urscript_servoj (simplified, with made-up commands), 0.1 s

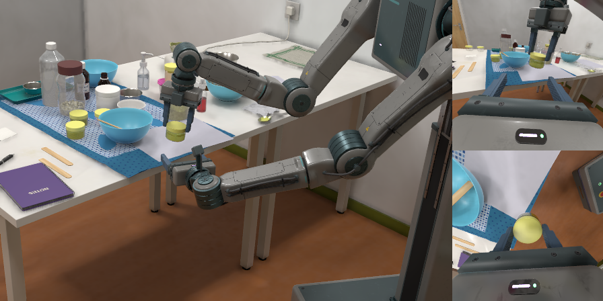R joints 33 0 81 -2 -109 117, 671 -242 119, 10 -2 -99, -88 46 -10, 59. L joints 33 -11 41 85 -72 74, 684 -100 87, 17 -99 -1, -99 -17 1, 86. Torso joints 781. Camera 969 1436 873, -23 -87 -44, -97 23 6
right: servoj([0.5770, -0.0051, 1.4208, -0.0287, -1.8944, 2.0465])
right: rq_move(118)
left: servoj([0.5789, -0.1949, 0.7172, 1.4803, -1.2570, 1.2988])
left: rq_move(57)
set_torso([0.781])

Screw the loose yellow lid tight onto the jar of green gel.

right: servoj([0.4283, 0.1055, 1.6378, 0.0653, -1.8439, 2.0375])
right: rq_move(140)
left: servoj([0.5736, -0.1879, 0.7273, 1.4844, -1.2637, 1.3030])
